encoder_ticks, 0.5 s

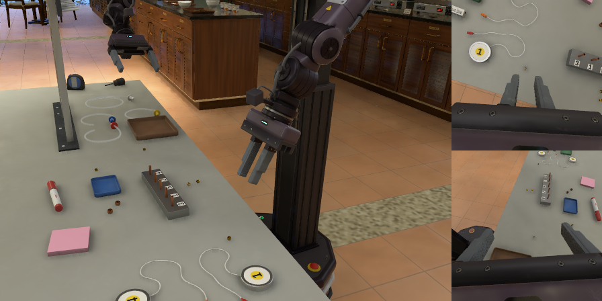R joints 77 50 -119 88 -17 38 -147, 454 -105 232, -8 81 -58, 98 18 12, 110. L joints 9 83 -56 89 -16 -6 -83, 420 515 145, 46 1 -89, 15 -99 7, 24. Torso joints 916. Camera 816 1170 531, -42 -81 -40, -89 46 2
2921,2617,692,3050,1854,2477,380,110,2154,2992,1414,3058,1866,1979,1103,24,916

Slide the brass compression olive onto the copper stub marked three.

2921,2618,692,3052,1854,2477,380,110,2304,2728,1438,2770,1633,1868,1125,24,916
